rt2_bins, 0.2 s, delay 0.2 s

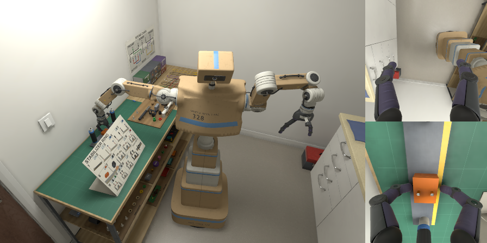R 1 -764 19, 0 0 -100, 25 97 0, 55, tips 0 -36 135, 0 35 135. L 222 455 384, 0 0 -100, 0 -100 0, 126, tips 0 75 146, 0 -74 147. Base. Camera 1127 -39 1164, -76 -9 -65, -13 99 1

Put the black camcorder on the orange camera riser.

0 122 129 162 128 128 145 126 128 126 131 128 128 128 128 128 128 128 128 128 0 128 128 128 128 128 128 128 128 128
